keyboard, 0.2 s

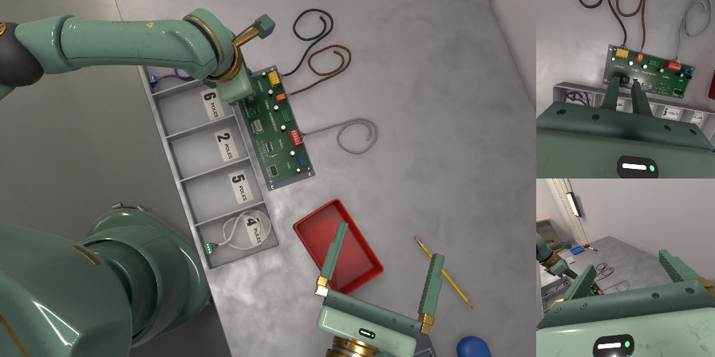R 155 549 -28, 34 14 93, 94 -13 -32, 110. L -29 767 262, 29 95 8, 33 -2 -94, 22. Camera 870, 1 99 11, 100 -1 0

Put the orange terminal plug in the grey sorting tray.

L> d36 f9 s6 i1 l3
